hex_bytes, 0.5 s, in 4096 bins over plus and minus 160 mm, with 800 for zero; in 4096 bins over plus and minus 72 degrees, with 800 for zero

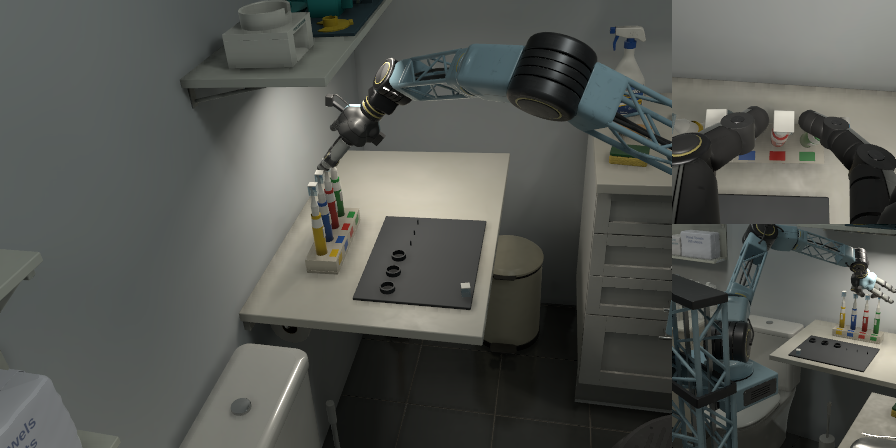R -108 734 1491, -65 73 21, 27 -3 96, 27, tips 0 -27 176, 30 124 158, 0 24 178, -30 124 157. Base. Camera 1800, -6 52 85, 99 12 0

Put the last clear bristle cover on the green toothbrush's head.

5FC7C666881D8047E1CB38007EA802800800800800822801800800800800800800
